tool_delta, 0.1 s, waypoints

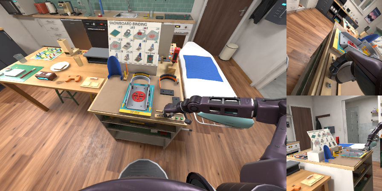R 149 541 281, 1 100 0, -90 1 43, 3, tips 13 32 105, 20 49 106, 5 47 105, -8 34 53, -18 33 47. Base. Head 0 50. Camera 575, 0 77 64, 100 0 0

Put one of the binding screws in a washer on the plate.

R500500498499500500497t500504499i501498499m500498499r500500500l501500501 B500500499 E497500
